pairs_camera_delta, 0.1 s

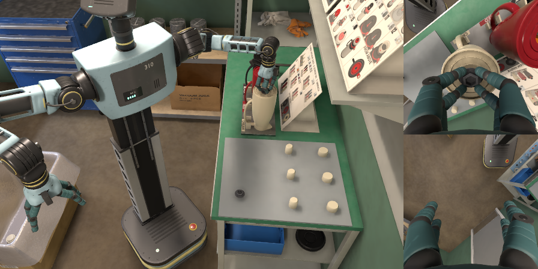R -392 202 927, 4 69 72, 81 -45 38, 112, tips 19 -66 131, 19 66 131, -19 66 131, -19 -66 131. L 296 -215 1601, 4 69 72, 61 -59 53, 13, tips 19 14 130, 19 -15 129, -19 -15 130, -19 15 130. Base. Camera 1284, -4 -69 -72

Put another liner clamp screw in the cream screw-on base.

R: position x=+1 y=+0 z=+0 rotation rx=+0.0 ry=+0.0 rz=+0.0 | L: position x=+0 y=+1 z=+1 rotation rx=+1.6 ry=+25.5 rz=+26.7 grip=-13 thumb thumb_x=-1 thumb_y=-7 thumb_z=-3 index index_x=+0 index_y=+12 index_z=-5 middle middle_x=+0 middle_y=+12 middle_z=-5 ring ring_x=+0 ring_y=-12 ring_z=-5 | base forward=+0 left=+0 turn_left=+0.0
